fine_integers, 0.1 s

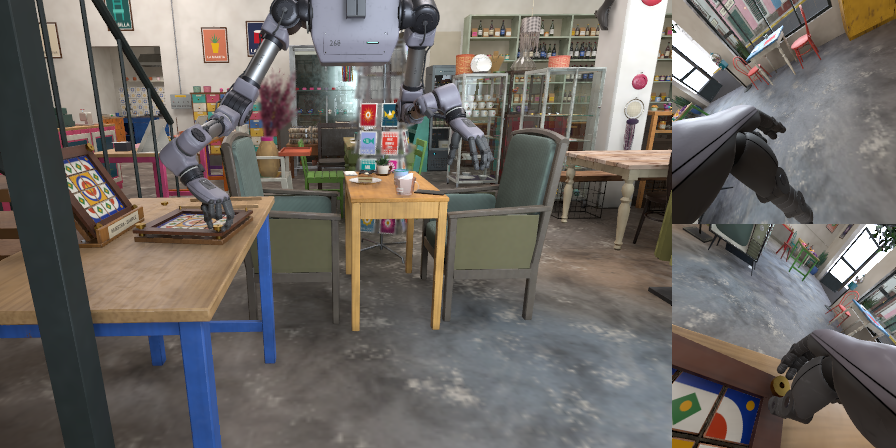R 404 -408 835, 0 0 -100, 36 93 0, 34, tips 15 23 124, 23 71 125, 5 71 125, -11 40 66, -27 38 59. L 280 320 983, 0 0 -100, -86 -50 0, 96, tips 15 12 123, 26 -105 124, 5 -106 125, -16 -106 122, -40 -102 103. Base. Camera 1579 -94 1162, -96 2 -27, 2 100 -1
40387,-40795,83468,5685,30878,-37,3362,1490,2265,12448,2266,7115,12491,500,7139,12513,-1131,4015,6605,-2713,3797,5918,27968,31986,98281,27226,-15650,17,9600,1503,1197,12309,2592,-10547,12442,500,-10624,12529,-1612,-10634,12168,-3973,-10205,10317,0,0,0

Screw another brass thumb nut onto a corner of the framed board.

40469,-40768,83479,5688,30934,-47,3361,1484,2276,12448,2226,7122,12487,500,7092,12512,-1141,4015,6554,-2747,3825,5912,27989,31992,98292,27225,-15650,20,9600,1500,1196,12309,2592,-10541,12444,500,-10618,12530,-1612,-10633,12168,-3972,-10201,10319,16,-11,0
